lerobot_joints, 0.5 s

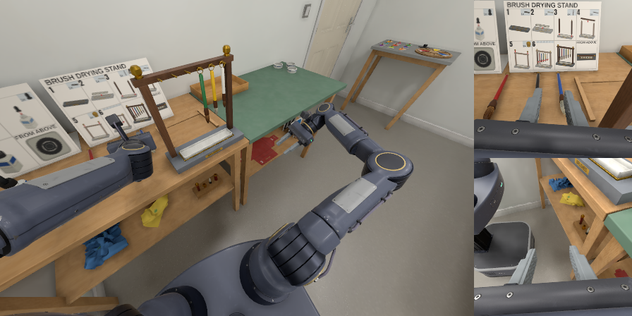R joints 79 53 74 66 -17 99 -104, 421 -431 874, 4 80 -60, 100 -1 5, 50. L joints -46 17 -18 113 76 -44 106, 556 125 1025, 92 19 -34, 17 -98 -7, 33. Torso joints 370. Base. Camera 43 -34 1381, 60 -27 -75, -41 -91 0
{"right_j1.pos": 78.6, "right_j2.pos": 52.5, "right_j3.pos": 74.5, "right_j4.pos": 66.3, "right_j5.pos": -17.2, "right_j6.pos": 99.3, "right_j7.pos": -104.2, "right_grip.pos": 45, "left_j1.pos": -46.1, "left_j2.pos": 16.7, "left_j3.pos": -18.2, "left_j4.pos": 112.7, "left_j5.pos": 75.7, "left_j6.pos": -43.9, "left_j7.pos": 106.2, "left_grip.pos": 30, "t1.pos": 370.2, "forward.pos": 0.0, "left.pos": 0.0, "turn_left.pos": 0.0}

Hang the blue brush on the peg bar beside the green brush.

{"right_j1.pos": 78.6, "right_j2.pos": 52.5, "right_j3.pos": 74.5, "right_j4.pos": 66.3, "right_j5.pos": -17.2, "right_j6.pos": 99.3, "right_j7.pos": -104.3, "right_grip.pos": 45, "left_j1.pos": -30.4, "left_j2.pos": 30.6, "left_j3.pos": -18.2, "left_j4.pos": 89.5, "left_j5.pos": 107.9, "left_j6.pos": -30.7, "left_j7.pos": 75.6, "left_grip.pos": 30, "t1.pos": 370.1, "forward.pos": 0.0, "left.pos": 0.0, "turn_left.pos": 0.0}
